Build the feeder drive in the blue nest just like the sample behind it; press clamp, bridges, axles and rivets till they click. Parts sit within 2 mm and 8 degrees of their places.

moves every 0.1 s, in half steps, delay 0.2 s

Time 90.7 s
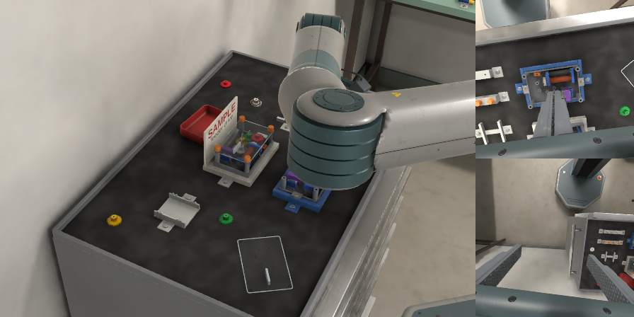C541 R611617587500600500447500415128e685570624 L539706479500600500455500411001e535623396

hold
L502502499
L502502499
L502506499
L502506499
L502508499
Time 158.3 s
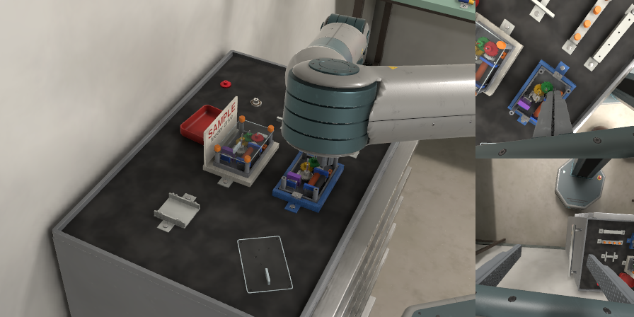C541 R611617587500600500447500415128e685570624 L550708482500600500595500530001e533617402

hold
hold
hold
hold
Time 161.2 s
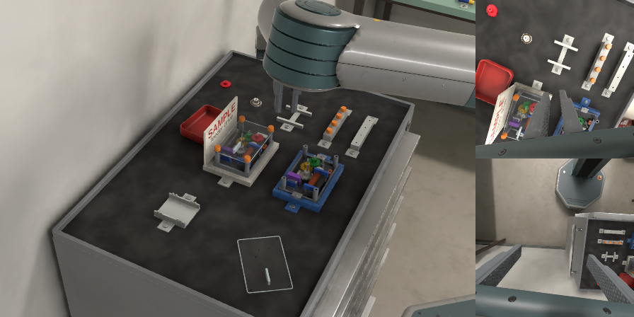C541 R611617587500600500447500415128e685570624 L528698515501600499600499496019e528611435

L410500641501542502500
L412502639501542502500
L417516630501540502500
L429532614503536503500
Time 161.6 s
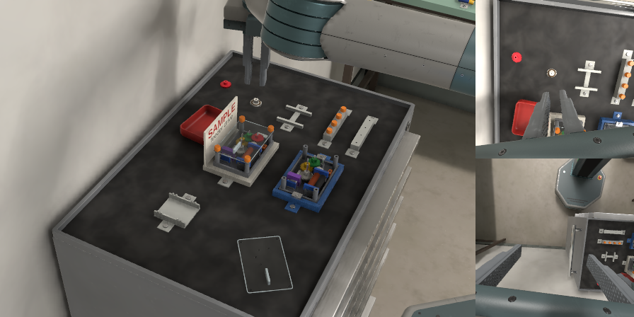C541 R611617587500600500447500415128e685570624 L514698538501600499596499473019e530616459

L450552578501524502500
L471560544501514502500
L486558515
L494546501
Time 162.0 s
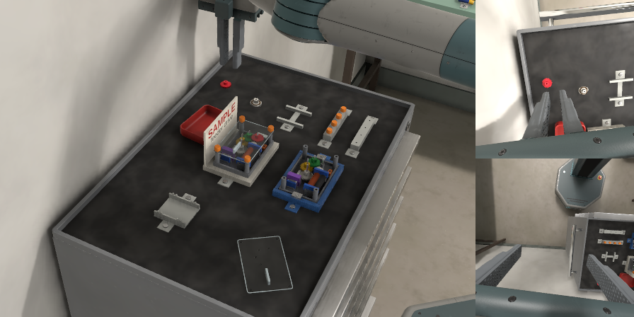C541 R611617587500600500447500415128e685570624 L503703556501600499590499456019e536625479

L497530495
L499512496501500502500
hold
hold
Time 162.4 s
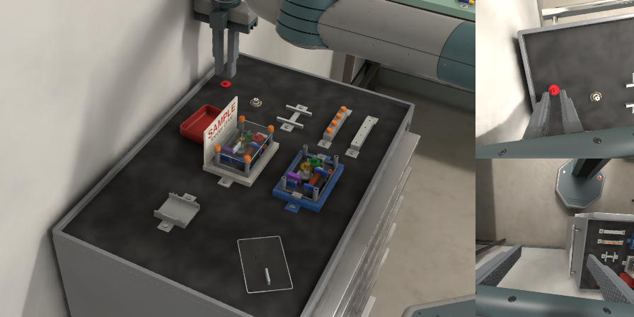C541 R611617587500600500447500415128e685570624 L502710557501600500589499454019e536629480

hold
hold
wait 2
L501498494
hold
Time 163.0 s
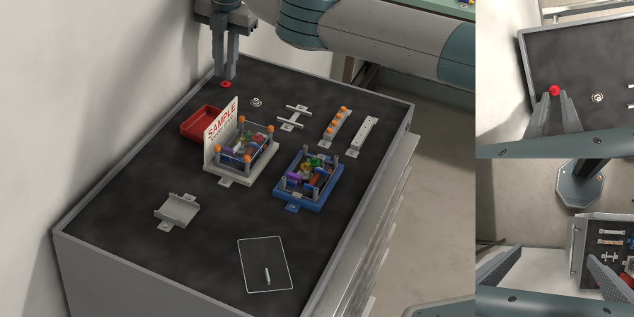C541 R611617587500600500447500415128e685570624 L501710557500600500589500454019e536629480

hold
hold
hold
L503510497
L501520496
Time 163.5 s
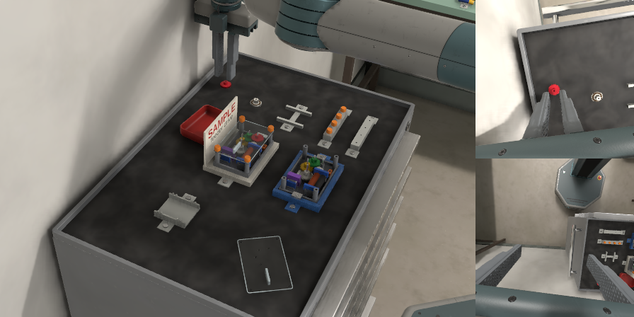C541 R611617587500600500447500415128e685570624 L501711557500600500589500454019e536629479

L501528496
L501528496
L503520497
L502512499
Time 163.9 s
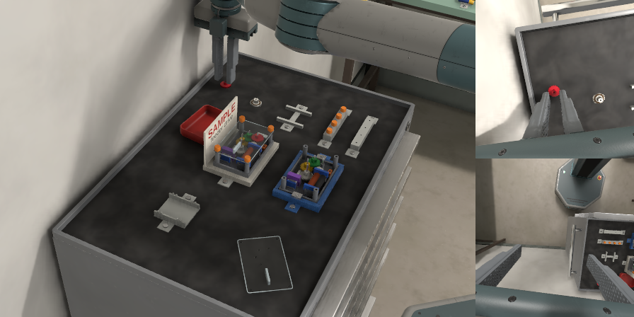C541 R611617587500600500447500415128e685570624 L501714556500600500589500454019e536631480

L500504498
hold
L501500496
hold
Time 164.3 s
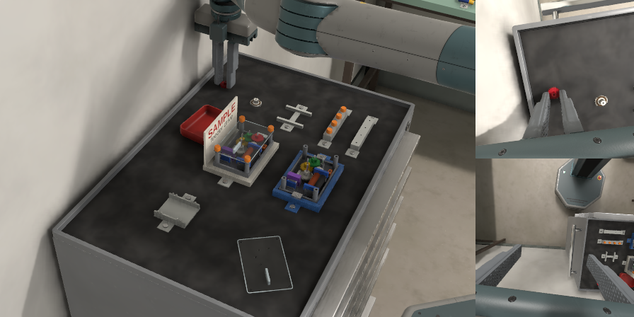C541 R611617587500600500447500415128e685570624 L501716557500600500589500454019e536632480

L503498497500500500496
hold
L503498497500500500496
hold
L500498498500500500497
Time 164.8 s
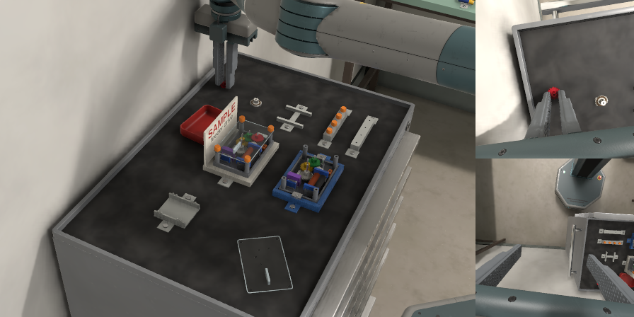C541 R611617587500600500447500415128e685570624 L501716557500600500589500454012e536632480

hold
L501498496500500500497
hold
hold
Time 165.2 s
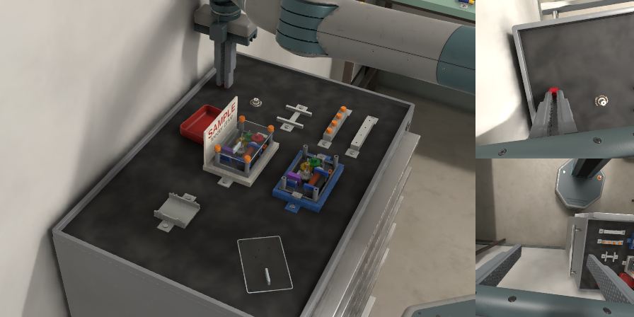C541 R611617587500600500447500415128e685570624 L501716557500600500589500454009e536632480

hold
L500474498
L503446497
L509406488502492500500
L520386470502480500500e485428459
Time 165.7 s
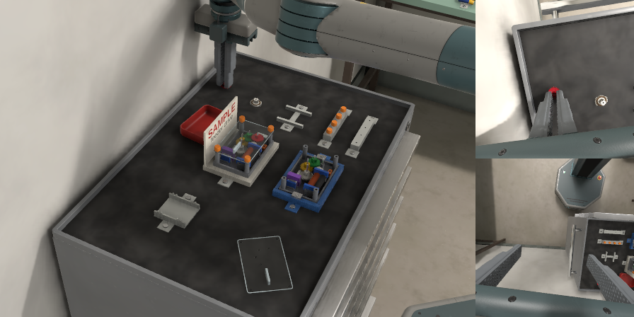C541 R611617587500600500447500415128e685570624 L501715557500600500589500454008e536630480

L539400440500454500500e479414425
L559430409500430500500e474418395
L578464383500408498500e473430376
L585486371500398498500
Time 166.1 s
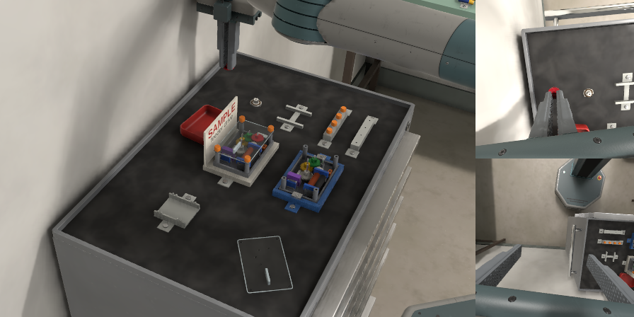C541 R611617587500600500447500415128e685570624 L505699552499600500594501467008e533617469

L591496364500392498500
L594500360499388498500
L597500357499386496500
L599500355499382496500e504466375
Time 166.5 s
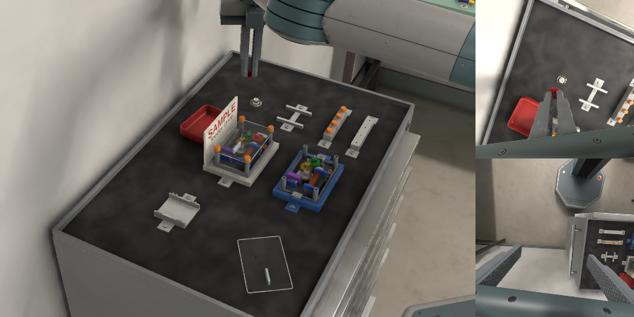C541 R611617587500600500447500415128e685570624 L518696532498600501598502522008e530608446

L600500352501380496500
L602500352500378498500
L600500353499382498500
L596502361499388498500e522490384
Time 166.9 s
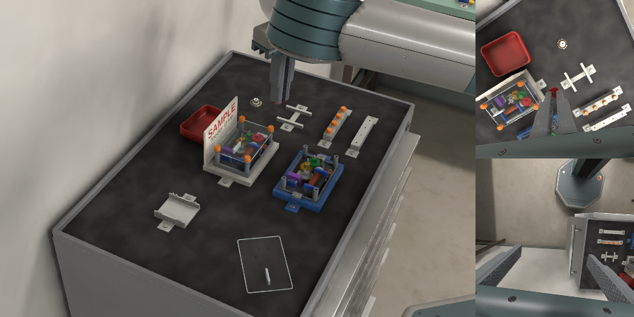C541 R611617587500600500447500415128e685570624 L533696510499600501565500576008e531603425

L581508380499404498500e522498402
L563522410499426498500e514508433
L541534442499452498500
L522538470
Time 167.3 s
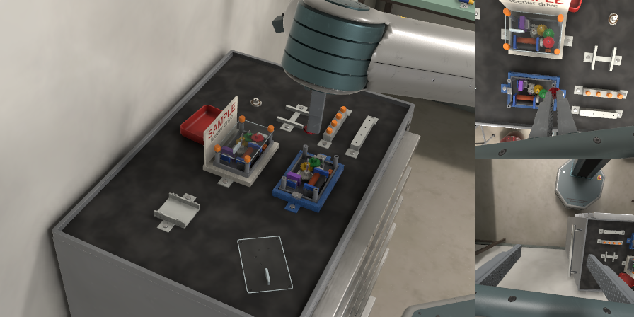C541 R611617587500600500447500415128e685570624 L547697488499600501511499599008e535602407

L509534488
hold
hold
hold
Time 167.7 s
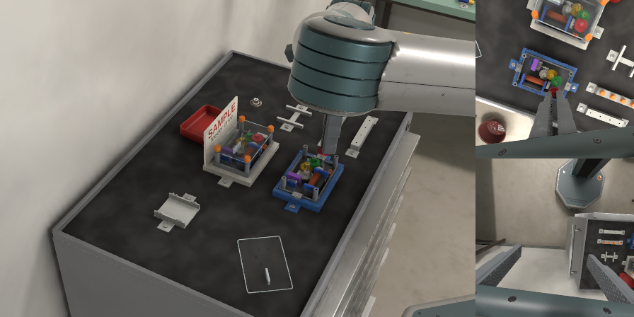C541 R611617587500600500447500415128e685570624 L551702483500600500495500600008e534605405

hold
hold
hold
L501500502
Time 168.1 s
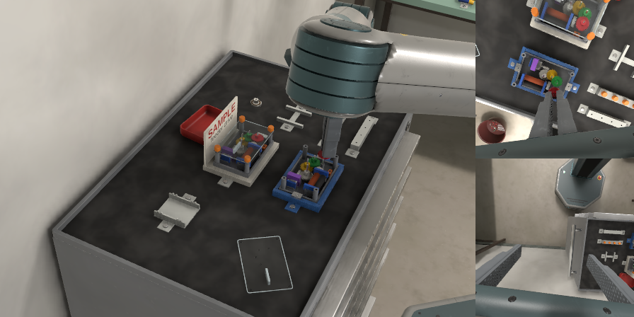C541 R611617587500600500447500415128e685570624 L551703483500600500495500600008e534605405

hold
hold
hold
hold
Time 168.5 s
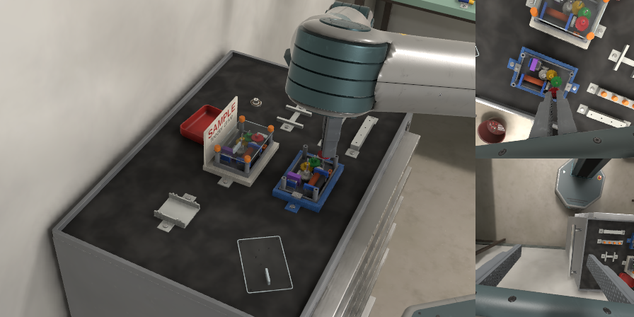C541 R611617587500600500447500415128e685570624 L551703483500600500495500600008e534605406

hold
L502502500
L502504500
L500506500
L500508498
L502508499
L502508499
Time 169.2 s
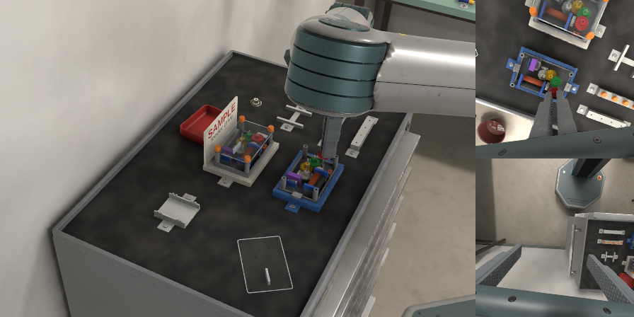C541 R611617587500600500447500415128e685570624 L551704484500600500495500600008e534606406

L502506499
L502504499
hold
hold
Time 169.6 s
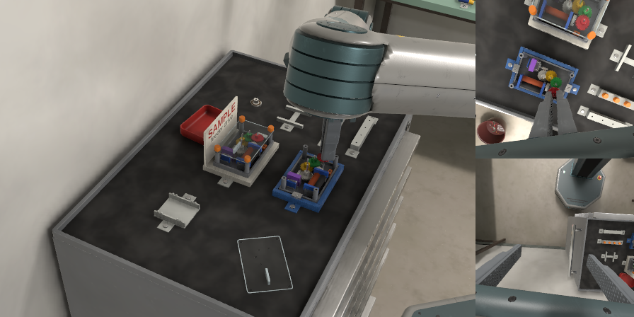C541 R611617587500600500447500415128e685570624 L551706484500600500495500600008e534607406

hold
L502510500
L502520500500500500504
L502522500
hold
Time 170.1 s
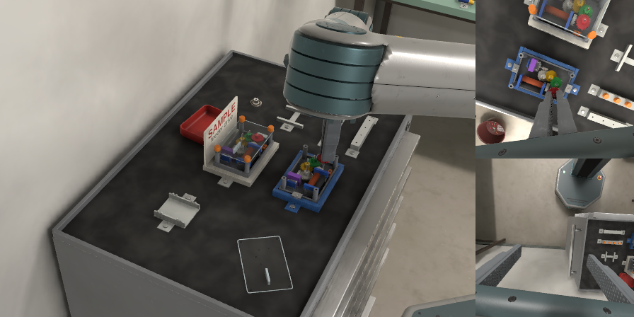C541 R611617587500600500447500415128e685570624 L551707484500600500495500600010e533607407

L502504499
hold
hold
hold
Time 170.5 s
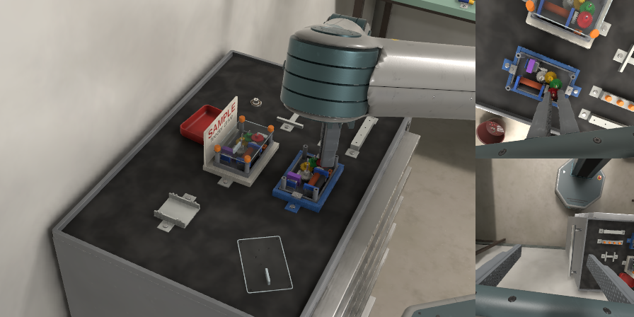C541 R611617587500600500447500415128e685570624 L551709484500600500495500600012e533609407

L502476499e504482499
L499454494500502500504
L487436470500520500500
L472436438500540500500
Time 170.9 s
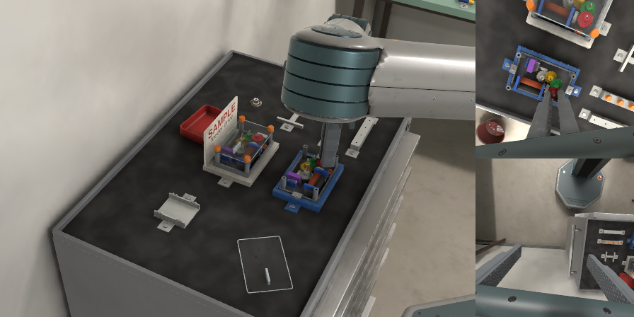C541 R611617587500600500447500415128e685570624 L551708483500600500495500600012e533607407

L456456401500566500500e544528371
L444476373500582500500e557552349
L436492359500592500500e567576343
L433498354498594501500e575580352
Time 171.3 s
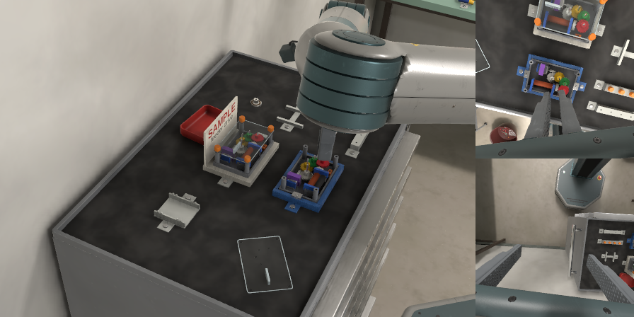C541 R611617587500600500447500415128e685570624 L546699474500600501519499598016e540608389

L435500354498594501500
L436500357498594501500
L436498357498594501500
L436498357498594501500
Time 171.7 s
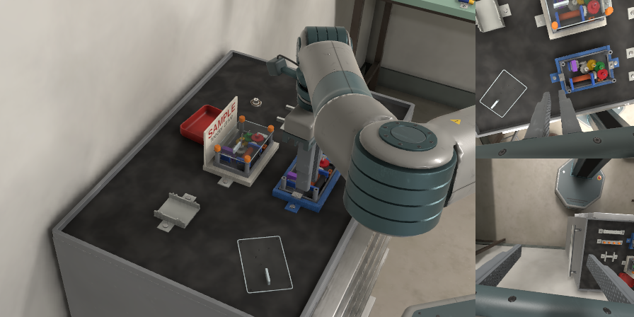C541 R611617587500600500447500415128e685570624 L535698451500600501565499576016e553621365

L440512366498588501500
L445530380498580501500
L460548412498560501500
L474558446498538501500
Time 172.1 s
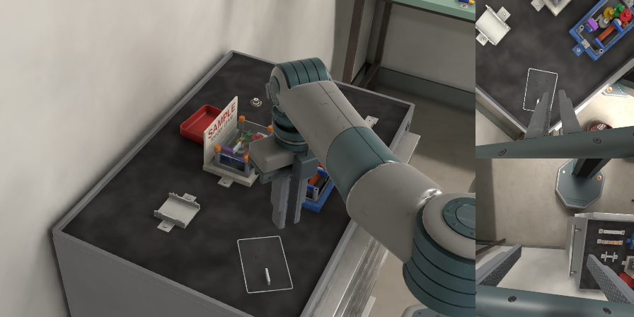C541 R611616587500600500447500415128e685570624 L525699429500600501594499535016e566629352

L489554477
L498546491
L500530498
hold
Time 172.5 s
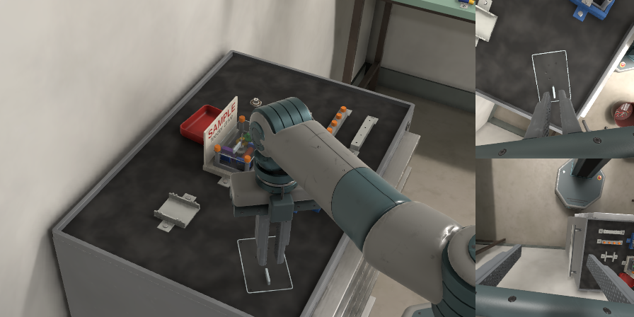C541 R610617587500600500447500415128e685570624 L521708419500600500599500514016e569632350

hold
hold
hold
hold
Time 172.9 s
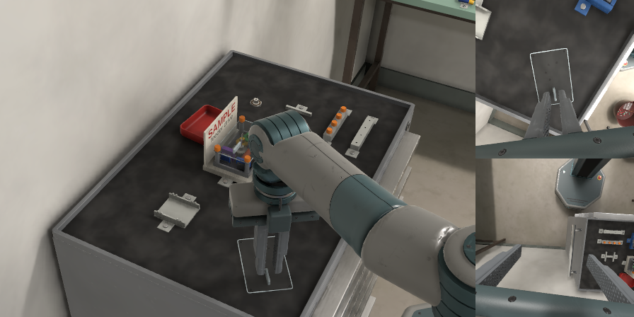C541 R611617587500600500447500415128e685570624 L521711419500600500599500514016e569632350

hold
hold
L504496501
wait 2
L503508503
L503518503
L503526503
L502526500
L502518500
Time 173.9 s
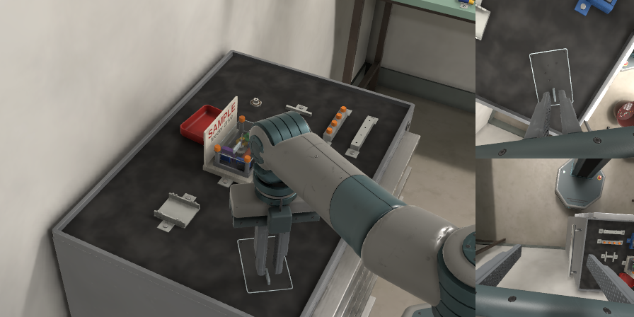C541 R611617587500600500447500415128e685570624 L521713419500600500599500514016e568632350

L502512500
hold
hold
hold
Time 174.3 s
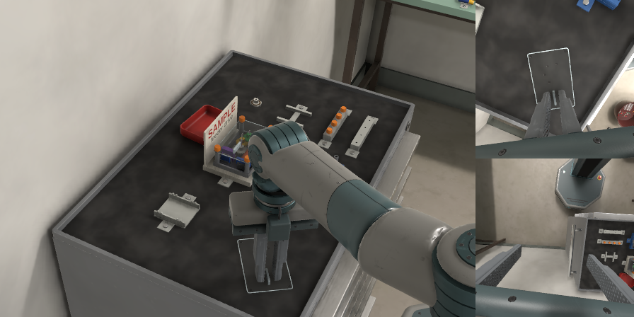C541 R610617587500600500447500415128e685570624 L521716419500600500599500514016e568632351

L504496501500500500484
hold
hold
hold
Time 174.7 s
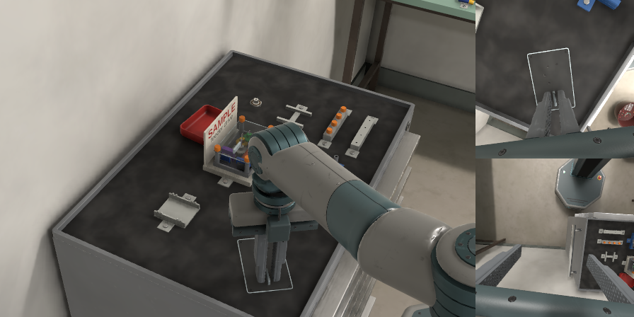C541 R611617587500600500447500415128e685570624 L521717420500600500599500514003e568632351

L502498500
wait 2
L504474501
L503448503
L506414510500504500500
L513394524500508500500
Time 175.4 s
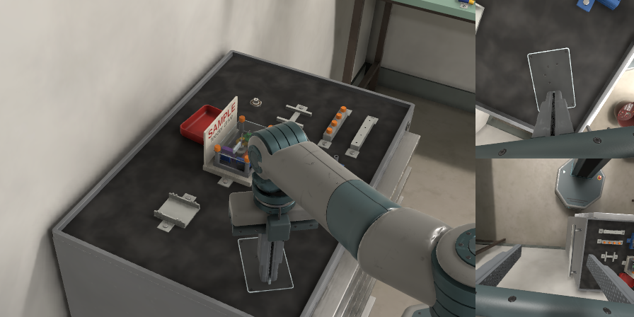C541 R610617587500600500447500415128e685570624 L521714420500600500599500514003e568632350

L525402560500520500500
Re498500500 L540426598500534500500e443454550
L550460632498546500500
L557480648498550500500
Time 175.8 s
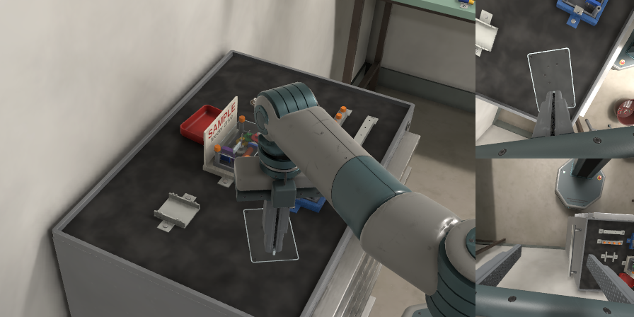C541 R611616586500600500447500415128e685570624 L523699427499600501600501505003e565629353

L560492652500552498500
L561496653502552499500e409444622
L560498649502550499500e413448627
L555502637502546499500e424454628
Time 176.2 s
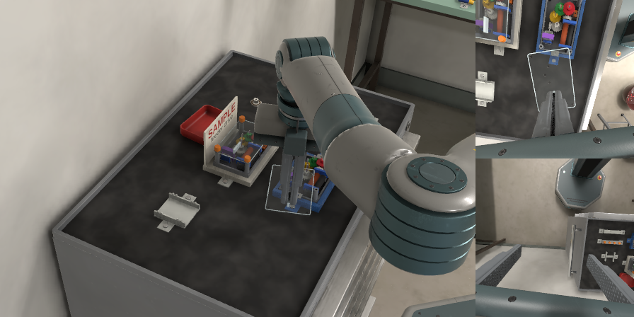C541 R610617587500600500447500415128e685570624 L532697451500600499597500477003e551619369

L544514606502536499500e442476603
L530528571502526499500e461492575
L518534537
L509534515
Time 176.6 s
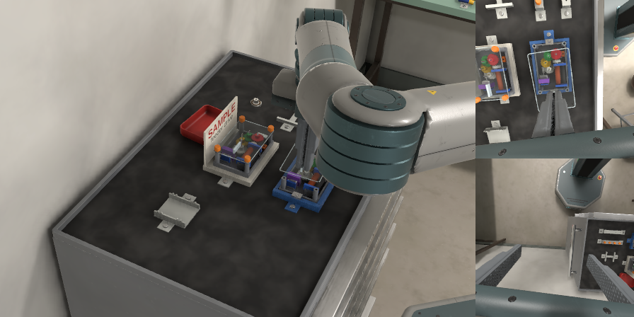C541 R611617587500600500447500415128e685569624 L539698470500600499590500456003e540613387

L503524503
hold
hold
hold
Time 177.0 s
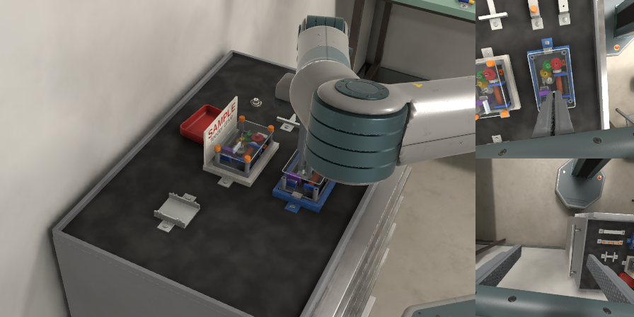C541 R611616587500600500447500415128e685570624 L540703471500600500589500454003e539615389

hold
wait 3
L502498499
hold
hold
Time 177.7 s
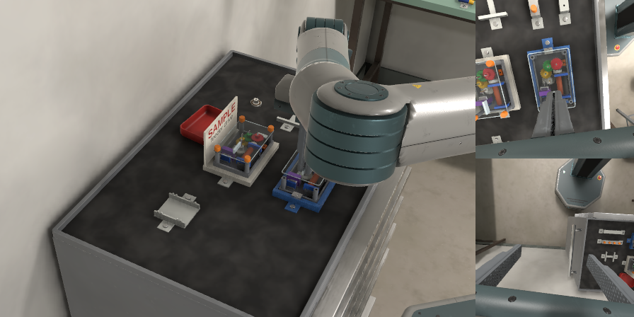C541 R611617587500600500447500415128e685570624 L540703471500600500589500454003e539615389

L502500499
L500502498
L500512500
L502518500
L502518500
hold
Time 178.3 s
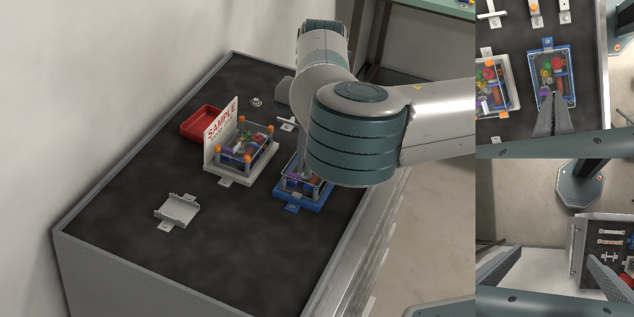C541 R611617587500600500447500415128e685570624 L539705471500600500589500454003e538616389

hold
hold
hold
L502498499500500500510
hold
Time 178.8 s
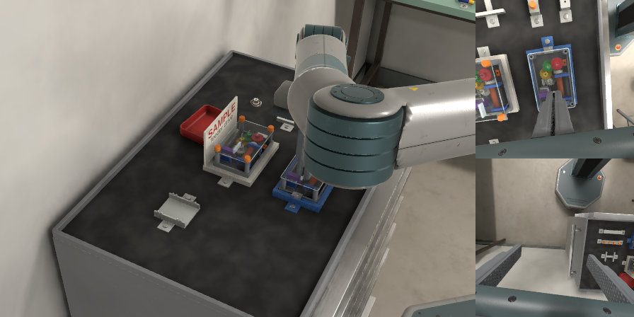C541 R611617587500600500447500415128e685570624 L539707471500600500589500454003e538617389

hold
hold
L504484501
L503460503
L514446526500500502507
